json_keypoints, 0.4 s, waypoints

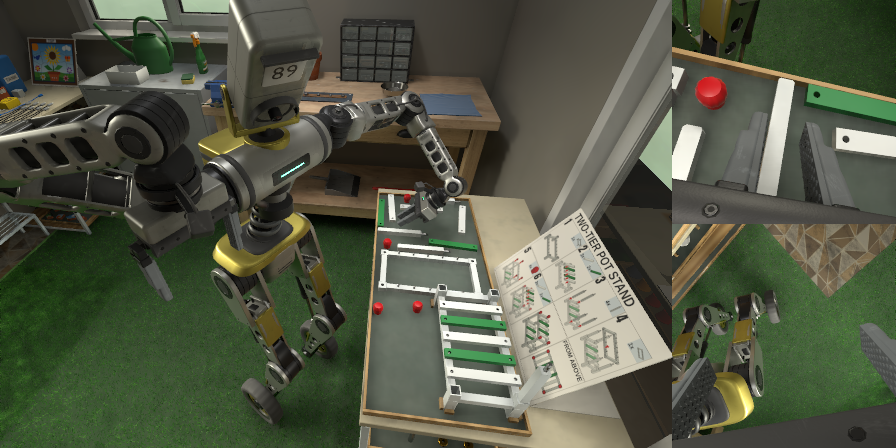R 247 -319 474, 0 0 -100, 0 -100 0, 110. L 215 381 76, -61 -36 -71, -52 86 1, 26. Base. Camera 612 -463 844, -48 59 -66, 78 62 -1
{"right": {"points": [247.0, -318.7, 593.8, 247.0, -253.6, 473.9, 247.0, -383.6, 473.8]}, "left": {"points": [287.8, 424.5, 161.1, 202.8, 401.0, 76.6, 226.6, 361.4, 76.3]}, "base": [0.0, 0.0, 0.000]}

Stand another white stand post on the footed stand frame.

{"right": {"points": [246.9, -318.8, 593.8, 246.9, -253.7, 473.9, 246.9, -383.7, 473.8]}, "left": {"points": [272.2, 415.1, 110.2, 187.2, 391.0, 25.8, 211.1, 351.4, 25.7]}}
